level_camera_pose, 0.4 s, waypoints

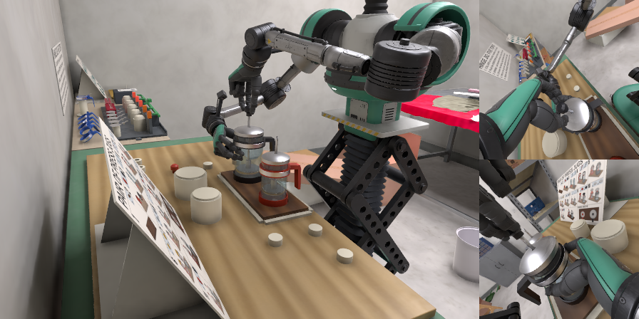R 23 345 974, 84 34 -43, -45 1 -89, 79, tips 14 0 125, 23 96 127, 6 91 126, -10 43 56, -22 41 51. L 30 216 973, 0 100 0, 35 0 -94, 32, tips 15 -23 124, 24 -70 125, 6 -70 126, -10 -40 62, -21 -40 57. Base. Camera 466, 0 36 93, 100 -1 0
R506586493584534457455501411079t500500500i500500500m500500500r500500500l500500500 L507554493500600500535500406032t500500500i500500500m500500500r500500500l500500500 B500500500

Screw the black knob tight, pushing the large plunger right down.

R506586493584534458455500411063t500550492i501488502m498481498r501499501l501498502 L507554493500600500593500464031r500500504l501500502
